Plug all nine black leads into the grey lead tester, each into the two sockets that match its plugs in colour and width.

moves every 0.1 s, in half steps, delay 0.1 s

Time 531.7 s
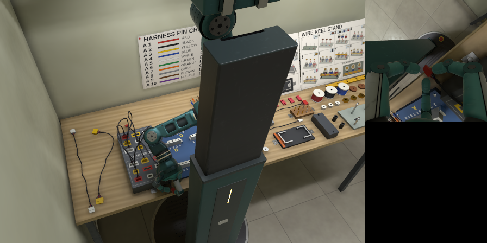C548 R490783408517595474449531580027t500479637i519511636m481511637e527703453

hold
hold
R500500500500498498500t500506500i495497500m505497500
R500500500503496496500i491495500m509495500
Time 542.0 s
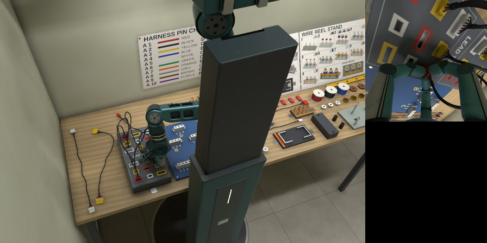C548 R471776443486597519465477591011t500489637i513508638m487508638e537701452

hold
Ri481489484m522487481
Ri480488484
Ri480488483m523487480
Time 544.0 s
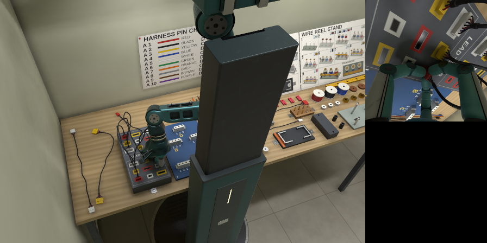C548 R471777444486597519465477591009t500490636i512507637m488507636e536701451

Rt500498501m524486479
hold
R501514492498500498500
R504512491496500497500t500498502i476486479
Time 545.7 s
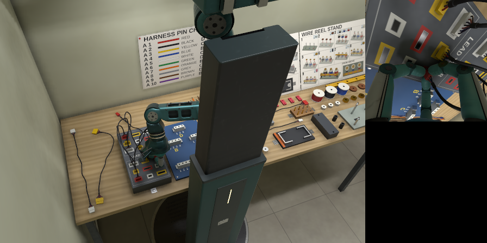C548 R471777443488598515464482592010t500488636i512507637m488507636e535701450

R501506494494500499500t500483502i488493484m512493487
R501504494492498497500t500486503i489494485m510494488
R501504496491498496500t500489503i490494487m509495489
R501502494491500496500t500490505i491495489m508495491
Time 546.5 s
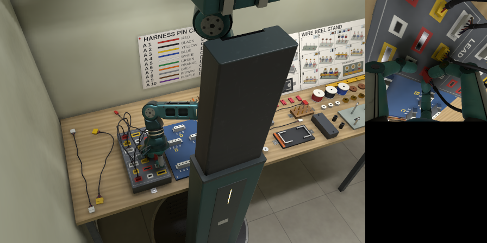C548 R471777443490599506464490593022t500472636i513507630m487508631e533702448

Ri497498499m503498500
Rt500499504i498499500m502499501
Rt500499504i499500501m501500502
Rt500500503i500500501m500500501
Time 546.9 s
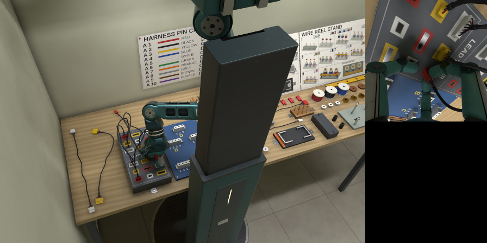C548 R471777442490599506464491593021t500474637i513508631m486508633e533702449

Rt500500503i501501502m499501501
Rt500500503i502501503m498501502
Rt500501503i503502503m498501502
Rt500501502i503502502m497502502
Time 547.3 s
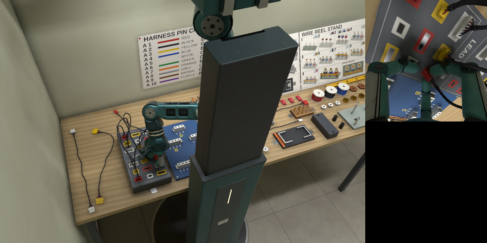C548 R471777442490599506464491593023t500476637i515509634m485509635e533702449

R499498504508500503500i503502502m497502501
R499486506517500507500i503502502m497502501
R500478502522504504500t500500501i503502501
R502472498525508496500t500501498
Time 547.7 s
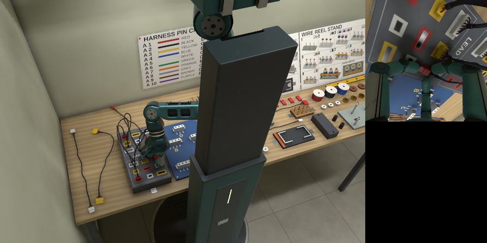C548 R471775443488598514464483592028t500477639i518511637m481511636e535702449

R502480498519508495500i502501500
R500492498t500501498i501500500
hold
Ri499500500
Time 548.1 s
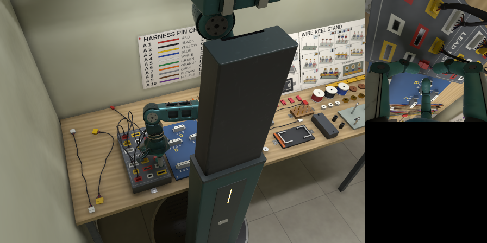C548 R471772443491597525468474591029t500478637i520512637m481511637e535701452

hold
hold
hold
R500500500
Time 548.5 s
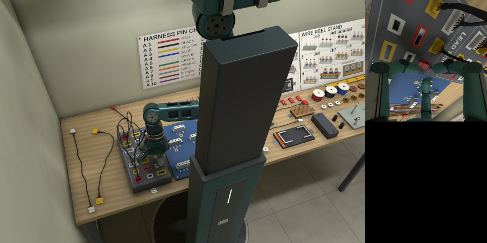C548 R471772443491597524468474591028t500478637i520511637m481511637e535701452

hold
hold
hold
R500500500489500496500
R500500502475502491500
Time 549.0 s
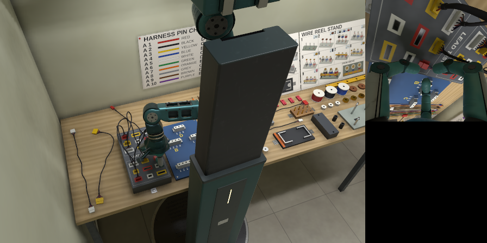C548 R471772443491597524468474591028t500478637i519511637m481511637e535701452

R498500502468502488500
R498502500466502488500
R498502500466504488500
R498504500466504488500
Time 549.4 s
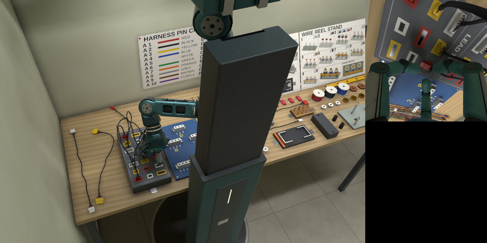C548 R471772443499600503468497595028t500478637i519511637m481511637e531702448

R500506502470502488500
R500508500474502489500
R498514500483502493500
R500518500
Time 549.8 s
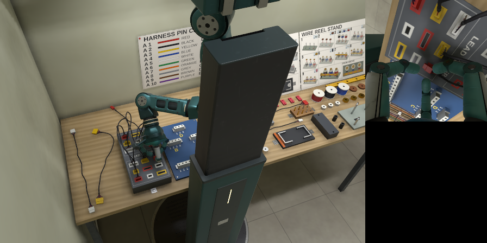C548 R472773442507598479471522593028t500478637i519511637m481511637e522703448

R502516500
R500510500
hold
R500502500
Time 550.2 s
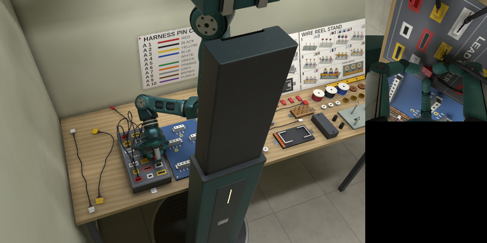C548 R472776442508597476471525593028t500478637i519511637m481511637e520703449

hold
hold
Rt500503500i497498500m503499500
Rt500508500i493496500m507496500
Rt500501499i498499499m502499499
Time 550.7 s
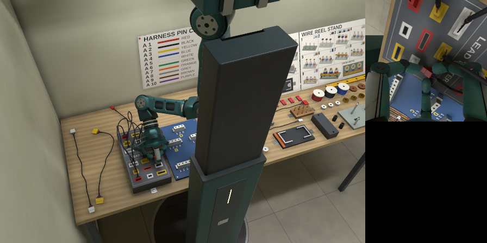C548 R471777442508597476471525593025t500480637i518510637m482510637e520703449

Rt500505496i492495495m508495495
Rt500503500i496498500m504498500
Rt500503501i501501501m499501501
Rt500502502
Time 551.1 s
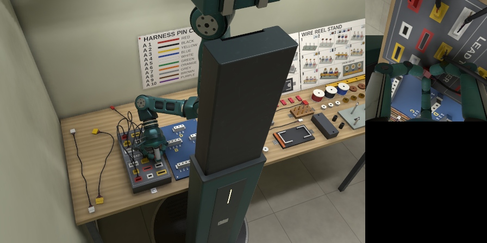C548 R471777442508597476471525593015t500485635i514508637m486508637e520703449

Rt500499500i498499499m502499499
Rt500505496i490494494m510494494
Rt500510492i483490488m516491488
Rt500512491i480489484m519489484
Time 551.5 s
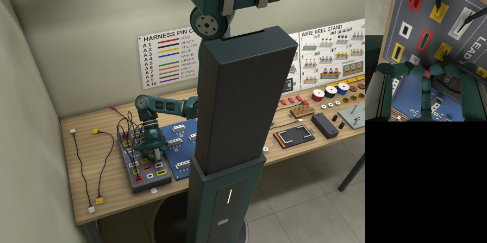C548 R472777442508597476471525593013t500489634i514508637m486508636e520703449

Rt500507495
Rt500502499
Rt500500502m520489484
hold
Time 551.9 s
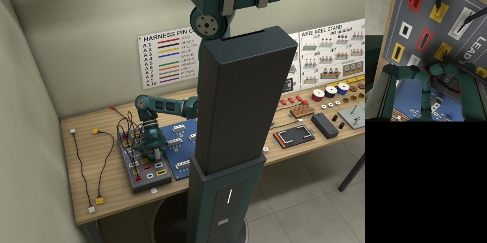C548 R472777442508597476471525593007t500498628i514508637m486508637e520703449

Rt500499501i481489484m519489484
Ri482490485m518490485
Rt500498501i483490486m517490486
Ri483490487m517490487
Ri484491487
Ri483490486
Rm517490486
hold
Rt500500499
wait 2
Rt500501500i482489485m518489485
Rt500502500i481489484m519489484
Rt500502499i481489483
Rt500501500i481489484
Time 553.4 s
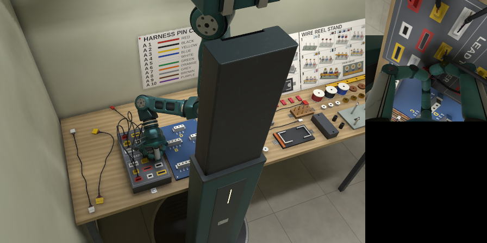C548 R472777442508597476471525593007t500497629i514508637m486508637e520703449

Rt500499500i482490485m518490485
Rt500498501i483490486m517490486
Rt500498501m517490487
Ri484491487
Ri483490486m517490486
Rt500501499i482490485m518490485
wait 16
R500496500506500503500
R500492500513502506500
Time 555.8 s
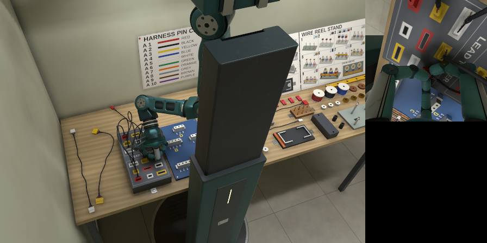C548 R472777442508597476471525593008t500496629i514508637m486508637e520703449

R500490502524504511500
R501492504532504512500
R501496504536504515500
R501500504538506515500
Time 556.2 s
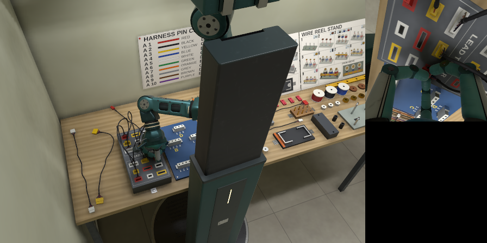C548 R471775443501600493472507596008t500496629i514508637m486508637e528703448

R501500504536506517500
R499500504534504516500t500502500i480489484m520489484
R499502504528504513500
R500502502519504510500i480489485m520489485
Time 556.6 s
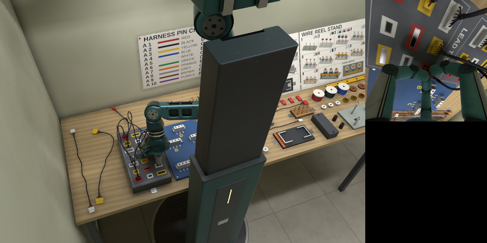C548 R471775445490597521477478595007t500497629i514508637m486508637e537701451

R500502500509502504500i481489485m519489485
Rt500499502i482490487m518490487
Rt500498502i484491488m516491488
Rt500497502i485492489m515491489
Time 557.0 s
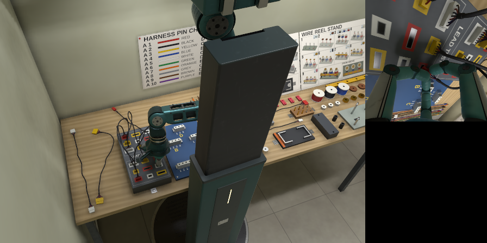C548 R471775445486594530480468592006t500498629i514508638m486508638e539701453

Rt500492506i495497498m505497498
R500502500500498500500i494496498m506496498
R500504500500496498500i493496497m507496497
R500506498i492495496m508495496
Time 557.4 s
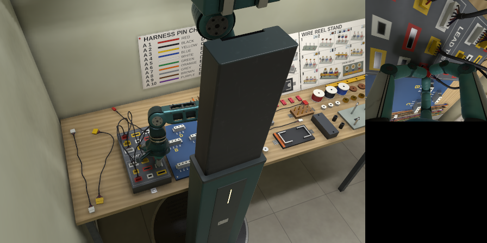C548 R471775445486595530479468592011t500491635i514508639m486508639e539701453

R501508496i491495495
Ri491495494m509495494
R503504494498500500500i490494494m510494494
R503502492496498501500i489494493m511494493
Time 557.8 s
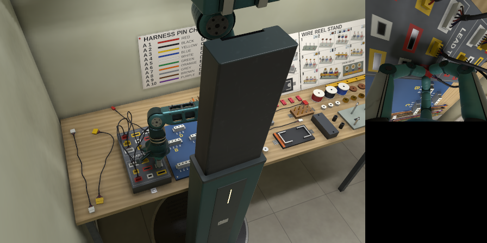C548 R471776445487595530478468592012t500489636i514508639m486508639e538701453

R503500492494498501500i489493492m512493492
R503498494494498501500i488493491
R503498494494496501500i487493491m513492491
R503498494494496501500i487492490m514492490
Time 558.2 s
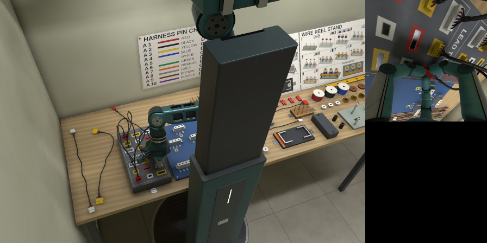C548 R471776444486595526477471593012t500489636i514508639m486508639e539701453

R503496494496498501500i486492489m515491489
R501498496498498502500i485492488
Rm516491488
R500500502i484491487m517490487
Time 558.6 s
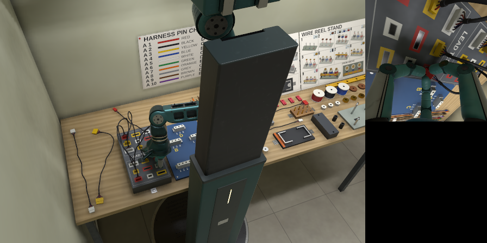C548 R471776443484596522475474593012t500489636i514508639m486508639e540700452

Ri484491486m518490486
Ri483490485m518490485
Rm519489484
R502498498i482490484
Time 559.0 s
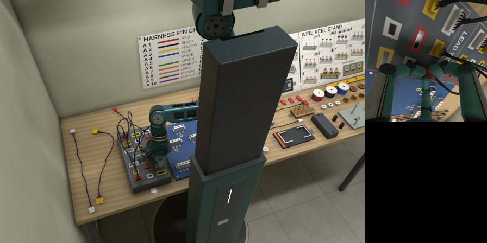C548 R471776443484596522475474593012t500489636i514508639m486508639e540700452

R503492496496500497500i481489483m520488483
R506486489494500497500i481489482m521488482
R517488464487498496500i480489481m521488481
R530492438477494492500i480488481m522487481
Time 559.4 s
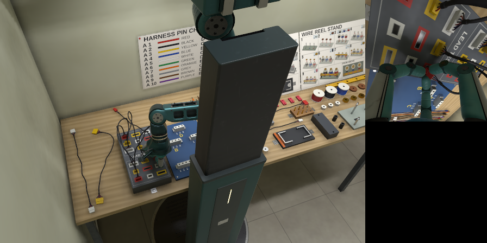C548 R472774442485597520475476594012t500489636i514508639m486508639e540700452

R536496423474494489500i479488480m522487479
R540500416474494489500i479488479
R541504412472494489500i478487479m523486478
R540508416472494489500i478487478m524486477
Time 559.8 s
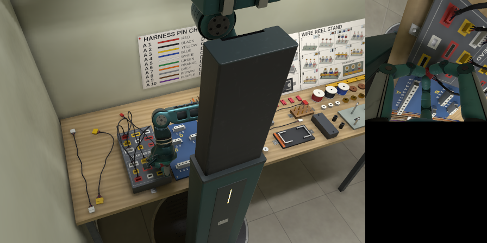C548 R479773426491600502470495595012t500489636i514508639m486508639e541700456

R534512425475494491500i477487477m524486476
R528518438479496492500i477487476m525486475
R518526459487498496500i476486476m525485475
R508532477492498497500i476486475m526485474
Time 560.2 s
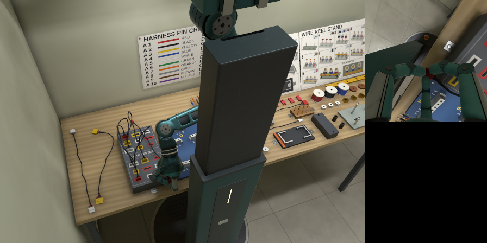C548 R487776409499599485466514593012t500489636i514508639m486508639e539700460

R504530491i476486474m526485473
R500524498i475486473
R500516500m526485472
R500508500i474485472
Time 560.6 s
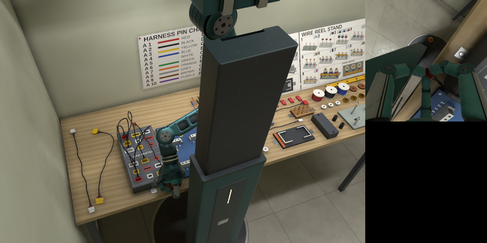C548 R488782406500598482465517592012t500489636i514508639m486508639e536701460

hold
hold
Rt500496500i477487473m524486473
Rt500491500i482489475m519489475
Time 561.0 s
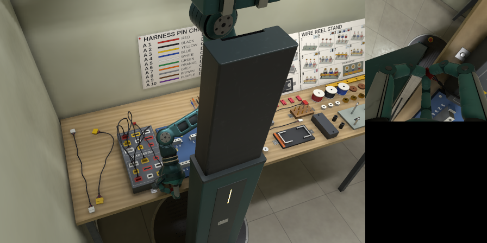C548 R488783406500598482466517592012t500489636i513508639m486508639e535701459

Rt500490500i484491477m517490476
Ri485491480m516491479
Ri485491483m515491482
Ri485491485m515491484
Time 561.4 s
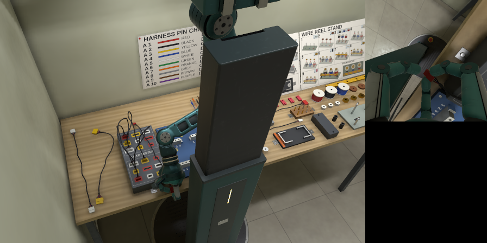C548 R488783406500598482465517592020t500479636i515508633m485509633e535701459

Ri486492487m515491486
Ri486492488m515492487
Ri487492489m514492488
Ri487493490m514492489
Ri488493491m513492490
Ri489493492m513493491
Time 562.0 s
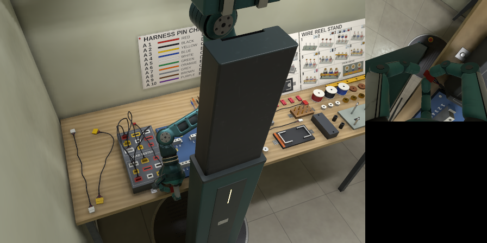C548 R488783406500598482466517592021t500478636i515508632m485509633e535701459

Ri489494493
Ri490494494m512493492
Ri490494495m511494493
Ri491495495m510494494
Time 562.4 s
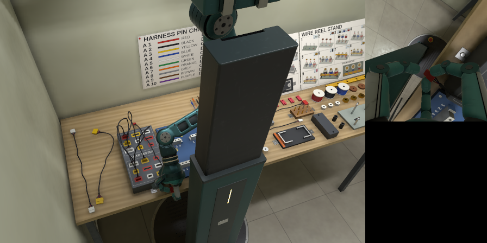C548 R488783406500598482465517592021t500478636i515509633m486508633e535701459

Ri491495495m509495494
Ri492495495m508495495
Ri493496496m508496496
Rm507496496
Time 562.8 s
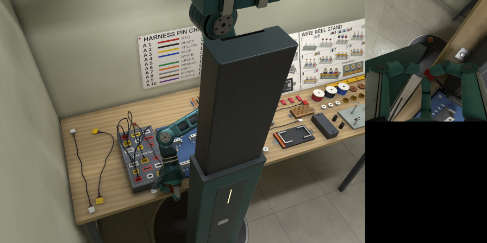C548 R488783406500598482465517592020t500478636i515509634m486508634e535701459

Ri494497496m506497496
Ri495497497m505497497
Rm504498497
Ri496498498m503498498
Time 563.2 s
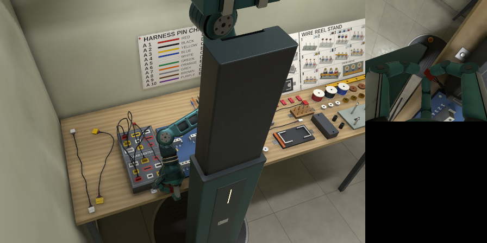C548 R488783406500598482465517592020t500478636i515509635m486508634e535701459

Rm502499498
Ri497498499m502499499
Ri498499499m501499499
Ri499500499m500500499
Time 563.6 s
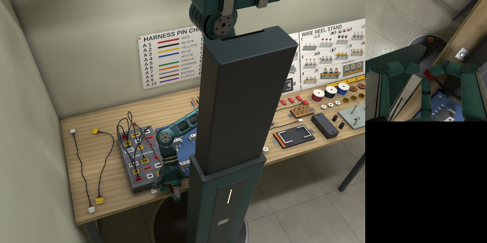C548 R488783406500598482465517592020t500478636i515508635m485508635e535701459

Rm500500499
Ri501500500m499500500
R498500502496496497500i502501501m499501501
R497498506494490491500i503502501m498501501
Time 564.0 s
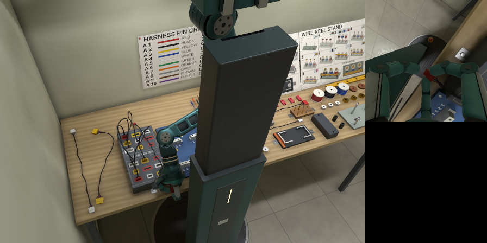C548 R488783406501598481465518592021t500478636i515508634m485509634e535701459

R497496508492488486500i503502502m497502502
R495496505492490488500
R497498504495494493500
hold
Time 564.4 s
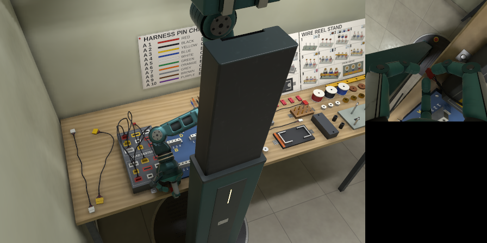C548 R488782407510597476460526588025t500478636i518510636m482510636e532702455

hold
R501504504512500500500
R501508508520502502500
R501506508518502501500
